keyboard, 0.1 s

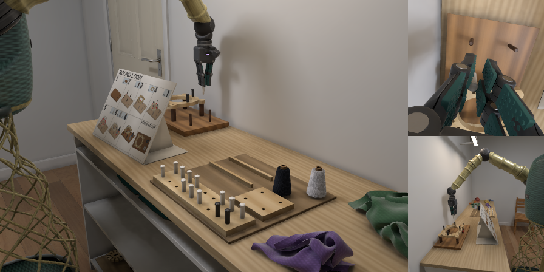R -1 317 1642, -1 100 0, -90 -1 -44, 13. Base. Camera 521, 0 33 95, 100 1 0

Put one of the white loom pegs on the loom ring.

> a6 r2 w23 x6
